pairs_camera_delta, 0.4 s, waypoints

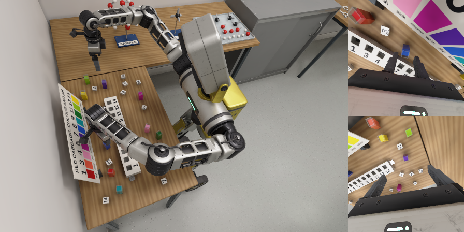R -370 -276 994, -13 53 84, -14 -85 51, 110. L -313 104 911, -13 52 84, -70 -65 29, 42. Base. Camera 950, 13 -52 -84

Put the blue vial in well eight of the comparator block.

R: position x=+0 y=+0 z=+0 rotation rx=+0.0 ry=-0.1 rz=-0.2 | L: position x=+0 y=+2 z=+4 rotation rx=+0.0 ry=+0.1 rz=+0.1 | base forward=+0 left=+0 turn_left=+0.0
